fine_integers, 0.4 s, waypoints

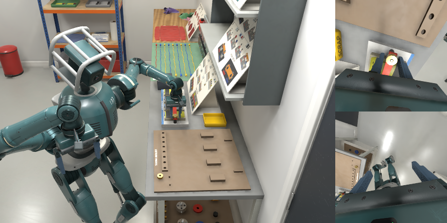R 349 -305 402, 0 0 -100, -30 -95 0, 110. L 187 480 80, 0 0 -100, -74 -67 0, 37. Base. Camera 998 -727 1094, -48 67 -56, 81 59 1
34852,-30545,40216,-31050,4711,-25,11000,18695,48015,8042,-28674,12805,39,3725,0,0,0

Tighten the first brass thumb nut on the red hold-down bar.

34859,-30534,40193,-31050,4713,-25,11000,18750,47958,8024,-31430,-439,29,3724,4,3,-1
